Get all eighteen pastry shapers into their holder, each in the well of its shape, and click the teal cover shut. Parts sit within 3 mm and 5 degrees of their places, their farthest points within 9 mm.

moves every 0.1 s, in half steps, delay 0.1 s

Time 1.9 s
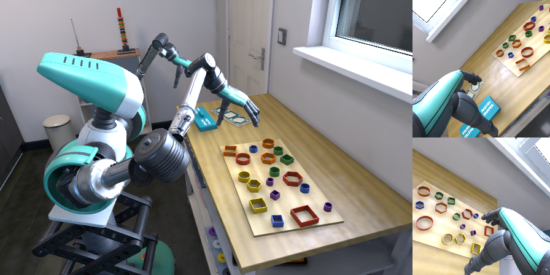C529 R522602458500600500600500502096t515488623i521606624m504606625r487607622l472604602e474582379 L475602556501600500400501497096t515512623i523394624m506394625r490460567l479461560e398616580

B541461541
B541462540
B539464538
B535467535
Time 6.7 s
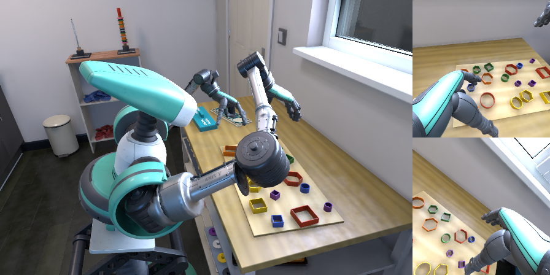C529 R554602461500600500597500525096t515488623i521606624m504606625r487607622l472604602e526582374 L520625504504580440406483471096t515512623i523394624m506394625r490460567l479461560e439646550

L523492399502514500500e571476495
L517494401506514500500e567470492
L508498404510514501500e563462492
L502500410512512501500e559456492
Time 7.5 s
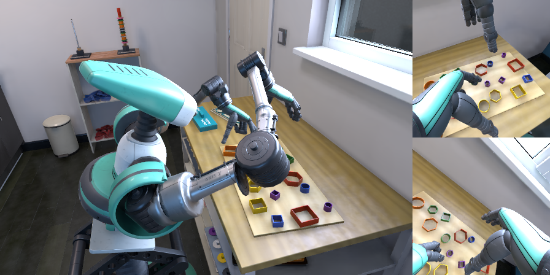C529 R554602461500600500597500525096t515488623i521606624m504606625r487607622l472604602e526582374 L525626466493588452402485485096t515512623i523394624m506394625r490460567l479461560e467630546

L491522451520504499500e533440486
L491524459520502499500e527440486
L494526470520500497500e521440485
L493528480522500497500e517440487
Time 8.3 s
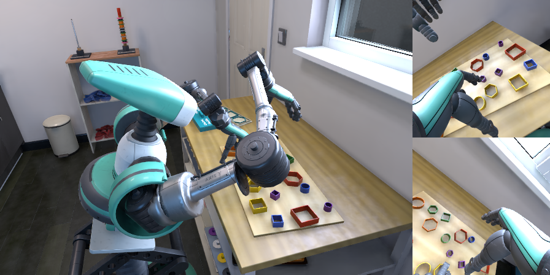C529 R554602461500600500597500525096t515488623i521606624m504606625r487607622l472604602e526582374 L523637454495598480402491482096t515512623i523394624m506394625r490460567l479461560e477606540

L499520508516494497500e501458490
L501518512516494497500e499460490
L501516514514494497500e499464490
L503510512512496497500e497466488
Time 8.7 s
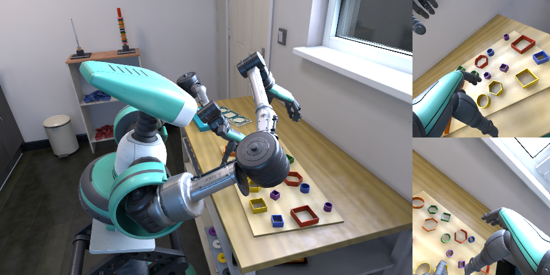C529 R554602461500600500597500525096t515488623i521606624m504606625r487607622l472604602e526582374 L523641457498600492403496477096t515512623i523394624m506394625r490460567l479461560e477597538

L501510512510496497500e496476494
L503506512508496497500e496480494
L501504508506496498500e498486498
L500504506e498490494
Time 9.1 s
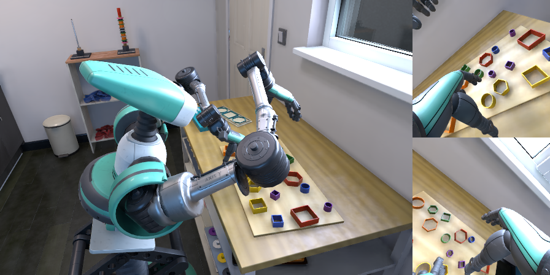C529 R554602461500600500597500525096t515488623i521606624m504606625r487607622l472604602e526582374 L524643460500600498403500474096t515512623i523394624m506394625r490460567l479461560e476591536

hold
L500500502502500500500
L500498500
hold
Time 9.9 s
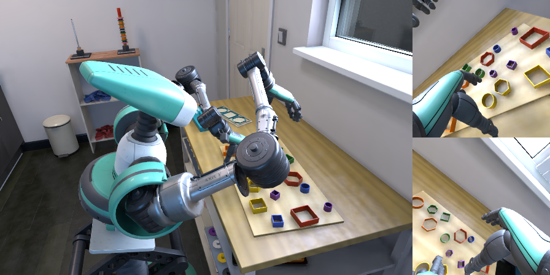C529 R554603460500600500597500525096t515488623i521606624m504606625r487607622l472604602e526583373 L525644459500600500404500472096t515511623i523399625m506396625r490460567l479461560e477590535

R524512447 L542522469500480498500t500489500i501512500m500512500
R529516432 L555528458500474498500t500489500i500511500m500512500
R535518420 L563532450500470500500t500487500i500511500m500512500
R540522412e489524421 L570530447500468500500t500486500i500512500m500512500e558508412
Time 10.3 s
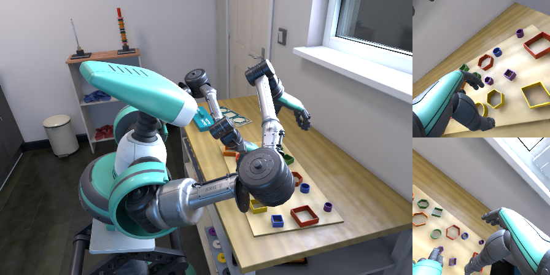C529 R559606448500600500597500525096t515488623i521606624m504606625r487607622l472604602e526586363 L535649452500600500410500457068t515496624i524415626m506411625r490460567l479461560e487590525

R540522408 L570524447500468498500t500488500i500512500m500512500e550510411
R538522406 L563514452500472496500t500490500i500505500m500511500e537508420
R540524408 L551514461500478498500t500496500i500504500m500505500
R540520408 L536512474498484498500t500498500i500502500m500504500
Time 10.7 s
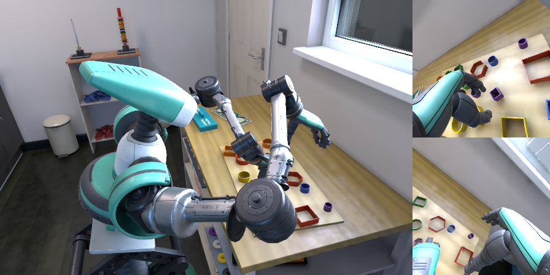C529 R568611428500600500597500525096t515488623i521606624m504606625r487607622l472604602e523592347 L549654442500600500421500439040t515481624i524427626m506426625r490460567l479461560e498593506

R540524408 L519516483498490498500t500497500
R540522408 L509508493t500499500i500502500r500500499l500500499
R540522408500502500500 L502502498500498500500t500499500i500501500l500501500
R540522408 Lt500499500l500501500
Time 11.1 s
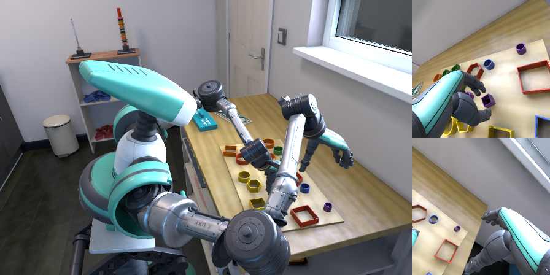C529 R576616409500600500597500525096t515488623i521606624m504606625r487607622l472604602e517599333 L553656439501600499425500434035t515479624i524429626m506429625r490460566l479461559e500595499

R540524408 Li500499500l500500501
R538522410
R536520416
R531516430
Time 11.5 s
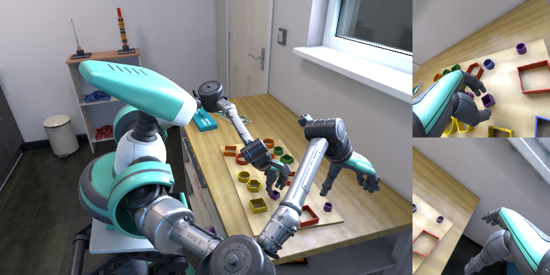C529 R585621390499600500597501525096t515488623i521606624m504606625r487607622l472604602e511604324 L553657439500600499425500433035t515478624i524429626m506429625r490460566l478461560e501595499

R526514444
R519510459
R512506473
R505502486
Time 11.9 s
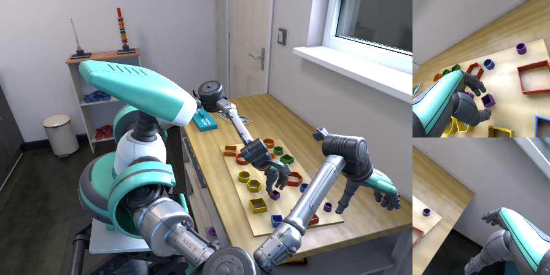C529 R590624379499600500597501525096t515488623i521606624m504606625r487607622l472604602e507607320 L553657439500600499425500433035t515478624i524429626m506429625r490460566l478461560e501595499

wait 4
L500498500
hold
hold
hold
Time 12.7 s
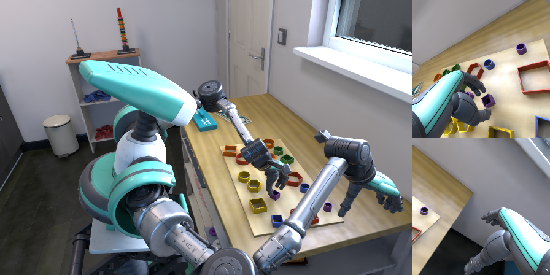C529 R590624378500600500597500525096t515488623i521606624m504606625r487607622l472604602e506607320 L553656439500600499425500433035t515478624i524429626m506429625r490460566l478461560e500595499

L502504502
L504510504500498498500
L504516504
L502518504498498498500
L500520502
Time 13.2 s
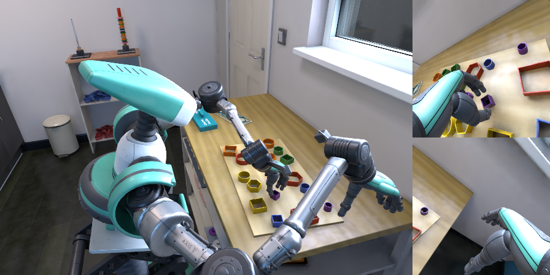C529 R590624378500600500597500525096t515488623i521606624m504606625r487607622l472604602e506607320 L554658439501600500426501433035t515478624i524429626m506429625r490460566l478461560e501596499

L500520502t500497500i500504500m500503500
L500516500t500495500i500506500m500505500
L500512500t500495500i500506500m500505500
Lt500495500i500506500m500505500
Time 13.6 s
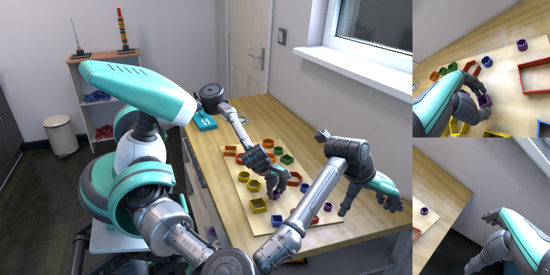C529 R590624378500600500597500525096t515488623i521606624m504606625r487607622l472604602e506607320 L554662440502600499426500432029t515476624i524432626m506431625r490460566l478461560e501598500

Lt500496500i500506500m500505500
Lt499500500i500506500m500505500
Lt500497499i500502499m500501499l500500499
Lr500500499l501500498
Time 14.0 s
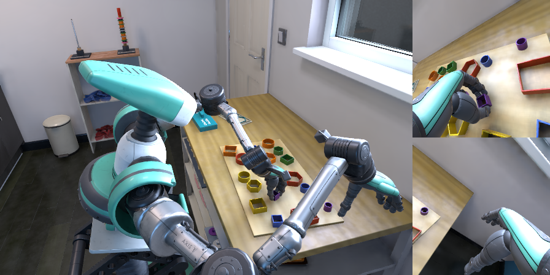C529 R590624378500600500597500525096t515488623i521606624m504606625r487607622l472604602e506607320 L554663440502600499426501432022t515474625i524437626m506436626r490460566l478461560e501599500

R500498500 L498498500r500500498
L498488500
L500474502
L499458512
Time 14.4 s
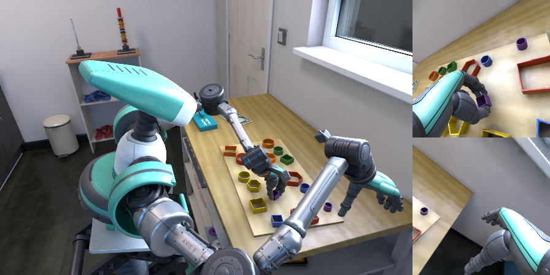C529 R590624378499600500597501525096t515488623i521606624m504606625r487607622l472604602e507607320 L554662439502600499426500432022t515473624i524437625m506435625r490460564l479461558e501598500

L496450528e484470527
Re496494498 L490460557500502500500e474470554
L484476583
L483488603500502502500
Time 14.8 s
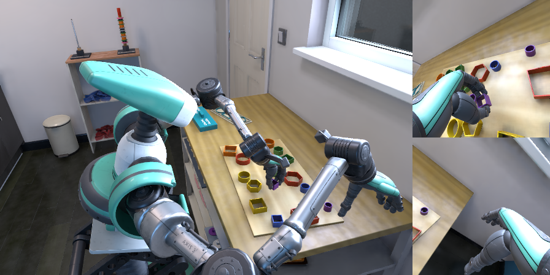C529 R590624377499600500597501525096t515488623i521606624m504606625r487607622l472604602e506607320 L553654446502600499426501433022t515473624i524437625m506435625r490460564l479461558e498593506

L481496609502504502500
L481500611e440500592
L481500609500502500500e432500586
L481498609500502500500e426508583
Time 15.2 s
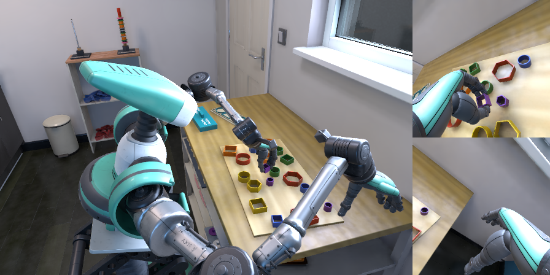C529 R590624378499600500597501525096t515488623i521606624m504606625r487607622l472604602e506606320 L549653468501600499425500434022t515473624i524437625m506435625r490460564l479461558e488593525

L483498603500504500500e427512571
L490500565
L496500524
hold
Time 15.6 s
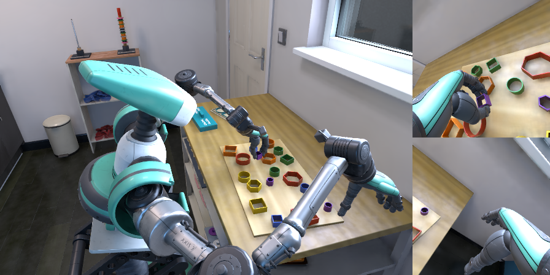C529 R590623378500600500597500525096t515488623i521606624m504606625r487607622l472604602e506606320 L545652488502600499423500436022t515473624i524437625m506435625r490460564l479461558e474595540

hold
hold
hold
hold
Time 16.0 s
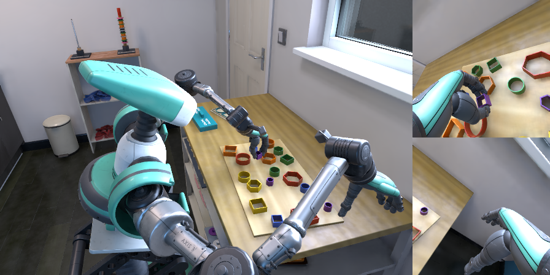C529 R590624377499600500597501525096t515488623i521606624m504606625r487607622l472604602e506606320 L546653488501600499423500436022t515473624i524437625m506435625r490460564l479461558e474595540

L500498500
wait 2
L491498546
L484498591500502500500
L480498613
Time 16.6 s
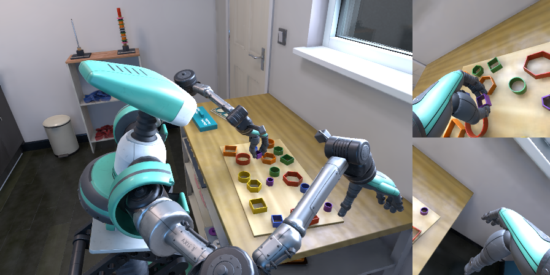C529 R590624377499600500597500525096t515488623i521606624m504606625r487607622l472604602e506606320 L545652491501600499423501436022t515473624i524437625m506435625r490460564l479461558e471596542

L480500613500504500500e411524548
L483500611e411524538
L483498609500504500500e416526530
L483498609e422528523
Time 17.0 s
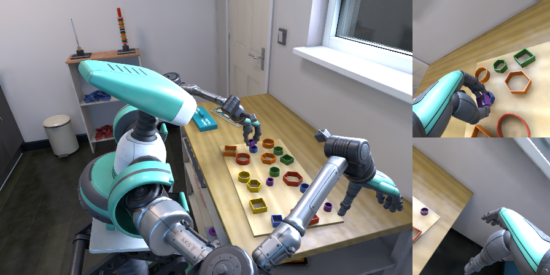C529 R590624378500600500597500525096t515488623i521606624m504606625r487607622l472604602e506606320 L541652515501600499422500438022t515473624i524437625m506435625r490460564l479461558e453601552

L483498611502502500500e427530517
L483498611502502500500e435526512
L483498611500502500500e443522508
L483498609500504498500
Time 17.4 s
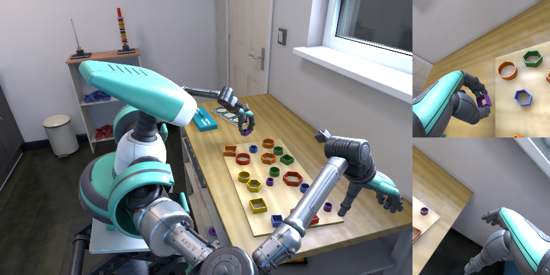C529 R590624378499600500597501525096t515488623i521606624m504606625r487607622l472604602e506606320 L537652539501600499421500439022t515473624i524437625m506435625r490460564l479461558e438607556

L483500609
L483500611500502500500
L483498611500502500500
L483498611502504500500
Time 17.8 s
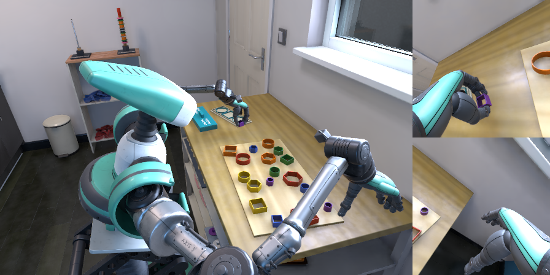C529 R590624378500600500597500525096t515488623i521606624m504606625r487607622l472604602e506606320 L533653562501600499419500441022t515473624i524437625m506435625r490460564l479461558e428611556

L483498611
L485498611500502498500
L483498611500502498500
L483500607502504500500
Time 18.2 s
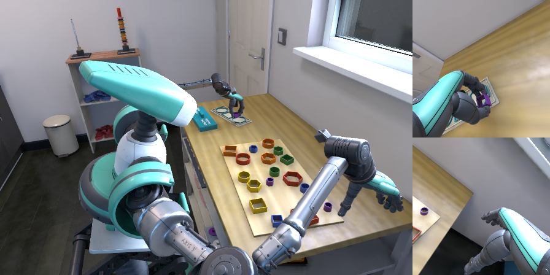C529 R590624378500600500597500525096t515488623i521606624m504606625r487607622l472604602e506606320 L529652586501600499418500443022t515473624i524437625m506435625r490460564l479461558e426613556

L485500599
L488504585e524490502
L489508569502502498500e522490501
L491512547e516494501
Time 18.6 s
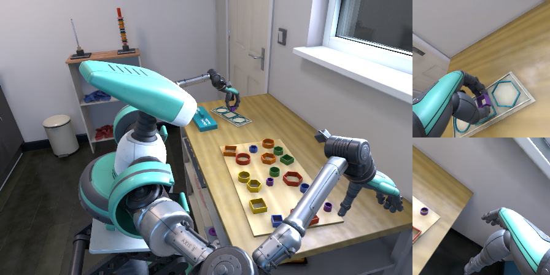C529 R590624378500600500597500525096t515488623i521606624m504606625r487607622l472604602e506606320 L526653607500600499417500444022t515473624i524437625m506435625r490460564l479461558e430611557

L494514528e510498503
L499510512
hold
L500498500
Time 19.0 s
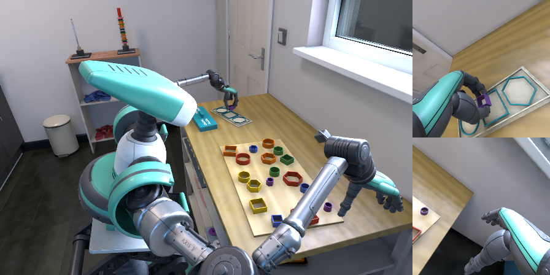C529 R590624378499600500597501525096t515488623i521606624m504606625r487607622l472604602e506606320 L525656614501600500416501445022t515473624i524437625m506435625r490460564l479461558e433611557

hold
L498502500
L498512500498496500500
L496520502498492502500
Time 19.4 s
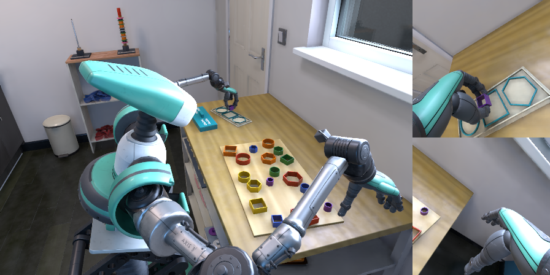C529 R590624378500600500597500525096t515488623i521606624m504606625r487607622l472604602e506606320 L525656614501600500416501445022t515473624i524437625m506435625r490460564l479461558e433611557

L494524506498492502500
L496524506498492500500
L496522502498494500500
L498520500
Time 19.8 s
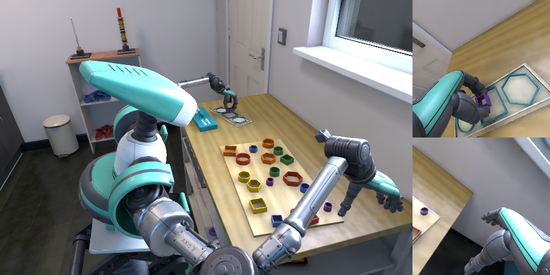C529 R590624378500600500597500525096t515488623i521606624m504606625r487607622l472604602e506606320 L524661615501600498420499440022t515473624i524437625m506435625r490460564l479461558e433611557

L500516500
L500512500
L500508500
L500506500
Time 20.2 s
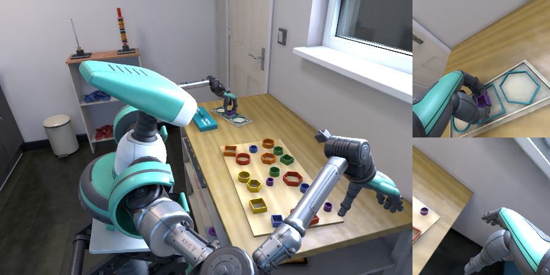C529 R590624378500600500597500525096t515488623i521606624m504606625r487607622l472604602e506606320 L524664615500600498420499440022t515473624i524437625m506435625r490460564l479461558e433612557

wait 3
Lt501499500i500501500
Lt500499500i500500501m500501500
L498498500t500501500i500499500m500499500
Lt500502500i500498500m500498500
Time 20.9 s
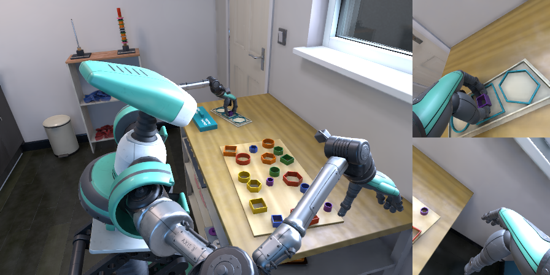C529 R590624378500600500597500525096t515488623i521606624m504606625r487607622l472604602e506606320 L524665615500600498420499440023t515473625i524436626m506435625r490460564l479461558e433612557

Lt500503500i500497499m500497500
L500496500t500503500i500497500m500496500
L500488500t500503500i500494500m500496500r500500501l500500501
L500476498t500501500i500496500m500498500
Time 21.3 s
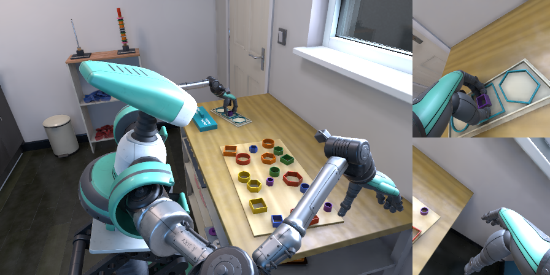C529 R590624378500600500597500525096t515488623i521606624m504606625r487607622l472604602e506606320 L523665615500600498420499440029t515476625i524433625m506432625r490460564l479461558e433612557

L501460490500502500500t500504500i499493500m500494500r500500502
L501448478500504500500t500504500
L505450450500506500500
L507464422500508500500
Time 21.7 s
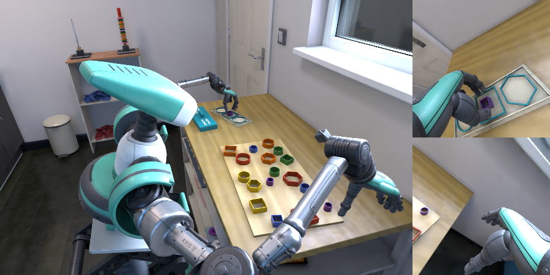C529 R590624378500600500597500525096t515488623i521606624m504606625r487607622l472604602e506606320 L524657613501600498419499441039t515480625i524426626m506426625r490460566l479461559e432611557

L511480400500508500500
L511494393500508500500
L511500391500510500500
L511502391498510500500
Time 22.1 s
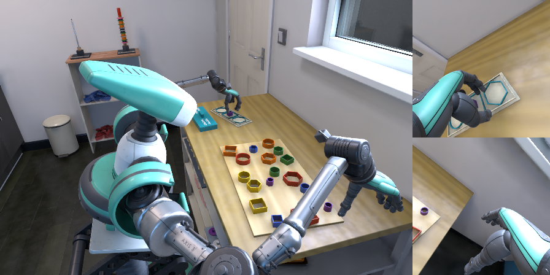C529 R590624378500600500597501525096t515488623i521606624m504606625r487607622l472604602e506606320 L526652594501600499416500445041t515481624i523425626m506425625r490460566l479461559e425613556

L513500389498510502500
L513500389498510502500
L511500389500510500500
L511502391500510500500
